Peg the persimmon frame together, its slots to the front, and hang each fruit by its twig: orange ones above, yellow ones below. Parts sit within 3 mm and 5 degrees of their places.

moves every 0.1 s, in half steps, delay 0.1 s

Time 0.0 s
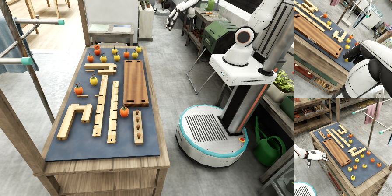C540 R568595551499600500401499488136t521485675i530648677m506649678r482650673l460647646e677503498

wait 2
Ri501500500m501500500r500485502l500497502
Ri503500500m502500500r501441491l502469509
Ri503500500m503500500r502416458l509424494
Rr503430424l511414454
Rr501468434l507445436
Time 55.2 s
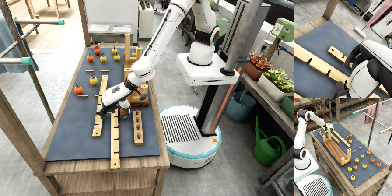C540 R469658396499600499401499487030t523531657i523603659m509562606r486557594l470555584e555526462

hold
hold
R503512501t500502500i500498500m500500499
R503526501t500504499i500496499m500500497r500501498l501501498
R503534501t500501500i500499500m500500499r500500499l501500500
R501530502500500500500t500503499i500497499m500500498r500501498l500500499
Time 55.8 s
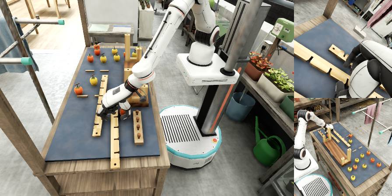C540 R469662395499600499401499487027t523533657i523600659m509562604r486557593l470556583e554529460

R502526503t500506498i501495498m500500495r500500496l500500496
R501516502i501494498l501501496
Rt501507497i501493496m500500495r500500496l501501496
Rt500494499i499505499m500500506r500500503l500500503
R504500502t500492501i499508500r500500503
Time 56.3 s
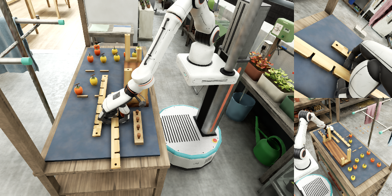C540 R469667395499600500401499488017t523540654i524594656m509562598r486557588l470556579e552531459

Rt500492501i499509501m500500506l500500504
Rt501503500i500499501r500500503l501500502
Rt501508500i500496501
Rt501507500
Rt500504500i500495500
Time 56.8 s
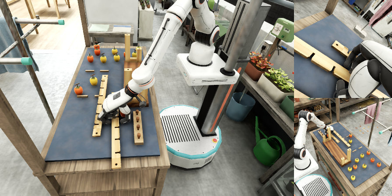C540 R469667395499600499401499487021t524538655i523599656m509562605r486557594l470556584e552531459

Ri501495500
Rt500497500i501495500
Rt500496500i501495500
Rt500498500i500499500
Rt500507498i500495498m500500498r500500498l500500499
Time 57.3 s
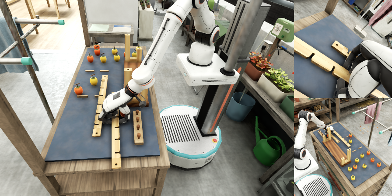C540 R469667395499600499401499488020t524536655i525594656m509562605r486557594l470556584e552531459

Rt501516495i502488495m500499495r500500496l500500496
Rt502519494i503483493r500500496l501500496
Rm500500495r500500496l501501496
Rm500500495r500500496l501501496
Rr500500496
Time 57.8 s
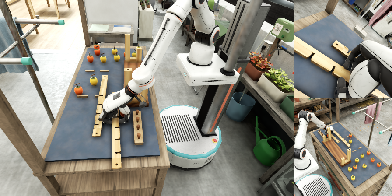C540 R469667395499600500401499487014t524541654i525592656m509561599r486557589l470556580e552531459

Rm500500496r499501496l500501497
Rm500500496r499501496l500501497
R501496502
R501482502m500501496r500501496l500501497
R501468502
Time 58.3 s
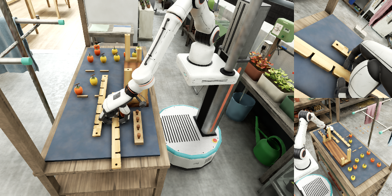C540 R469667396499600500401499487014t524541654i525592656m509561593r486557583l470558575e553530459

R501460502
R501466502i503483493m500502498r500502498l500501499
R501478502
hold
Rr499502499
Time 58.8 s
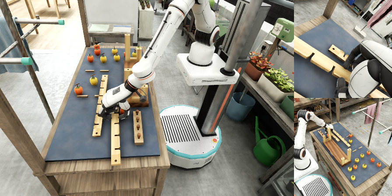C540 R469659396499600500401499488015t524541655i525592656m509564589r486560580l469560572e555527462

hold
R501494502
R501480502
R500462500
R501446502
R501440502
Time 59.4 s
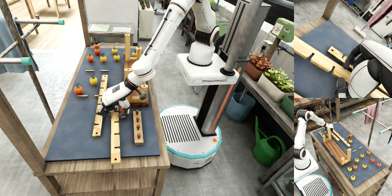C540 R469654395499600499401499487016t524541655i525592656m509564589r485561579l469560572e557524464

R501446502
R501462502
R501482502
hold
hold
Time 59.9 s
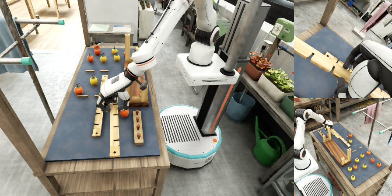C540 R469644395499600500401499487016t524541655i525592656m509564589r485561579l469560572e559521466

hold
R504496502 B500501500
B501506500
B503517500
B505530500
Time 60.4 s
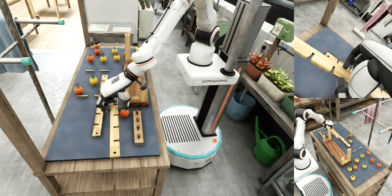C540 R469644393499600499401499487016t524541655i525592656m509564589r485561579l469560572e559521463

B507541500
B509549500
R500498500 B510555500
B511560500
B511563500
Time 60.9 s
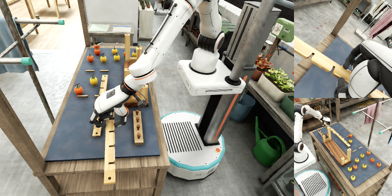C540 R467644364499600499401499487016t524541655i525592656m509564589r485561579l469560572e557521435

B511563500
B510560500
B509554500
B508545500
B506536500
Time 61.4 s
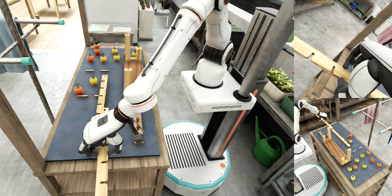C540 R466644333499600500401499487016t524541655i525592656m509564589r485561579l469560572e556521404

B504525500
B503514500
hold
hold
hold
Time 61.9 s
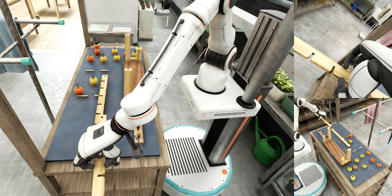C540 R465644326499600500401499488016t524541655i525592656m509564589r485561579l469560572e555521397

hold
hold
hold
hold
R503488521503498498500
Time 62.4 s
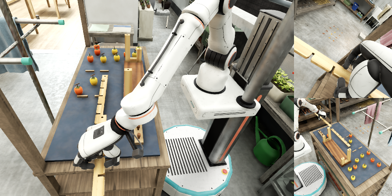C540 R465644326499600500401499487016t524541655i525592656m509564589r485561579l469560572e555521397

R507478544507496496500
R510468566510494494500
R511462581515490494500
R513456592517488493500
R517452594514486492500
